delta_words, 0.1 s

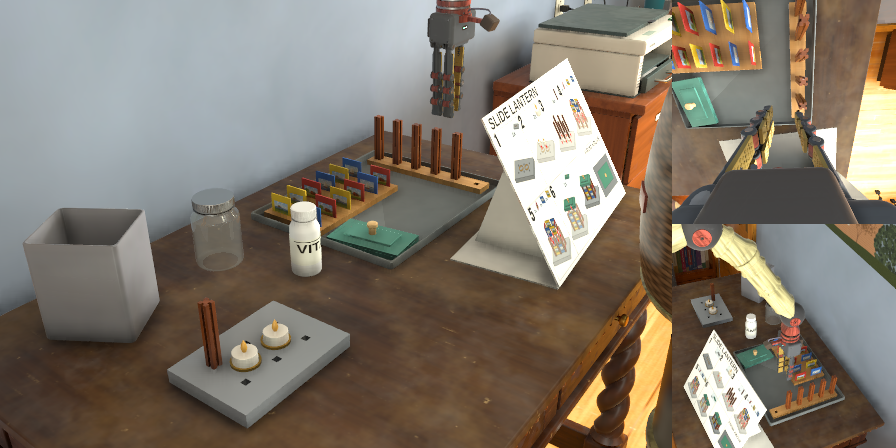R 212 435 1376, 0 100 -1, 63 1 78, 35. Base. Camera 629, -1 45 89, 100 3 0

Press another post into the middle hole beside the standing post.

R right 21 down 19 away 31 tipaway 0 B500500500
